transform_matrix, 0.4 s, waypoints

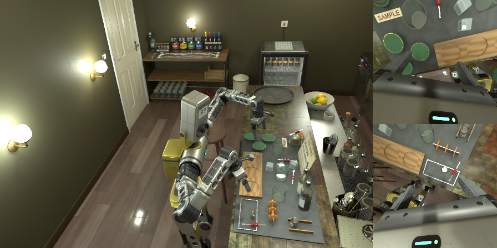R 330 -254 251, 29 22 -93, 53 -84 -4, 110. L 418 263 183, 14 -5 -99, -45 -89 -2, 110. Base. Camera 361 -1300 1249, -22 82 -54, 98 20 -8
right matrix: 0.793 0.535 0.292 0.330 0.487 -0.844 0.224 -0.254 0.366 -0.035 -0.930 0.251; gripper: 0.110
left matrix: 0.883 -0.449 0.137 0.418 -0.447 -0.894 -0.047 0.263 0.144 -0.020 -0.989 0.183; gripper: 0.110
base: 0.000 0.000 0.000

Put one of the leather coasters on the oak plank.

right matrix: 0.473 0.852 0.225 0.292 0.749 -0.523 0.406 -0.239 0.464 -0.024 -0.886 0.231
left matrix: 0.715 -0.699 0.009 0.421 -0.699 -0.715 -0.001 0.326 0.007 -0.006 -1.000 0.100
